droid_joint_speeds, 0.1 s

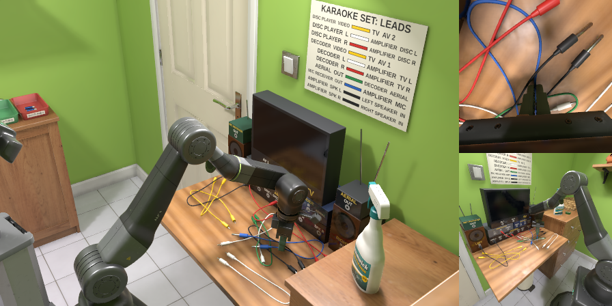R joints 20 48 70 4 66 -139, 575 -240 828, -4 8 -100, -89 -46 0, 3. Torso joints 365. Base. Camera -393 -850 1822, 66 57 -49, 65 -76 -1

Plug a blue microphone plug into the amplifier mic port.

[0.05, 0.08, -0.16, -0.01, 0.08, -0.05, 1.00, 0.000, 0.000, 0.000, 0.00]
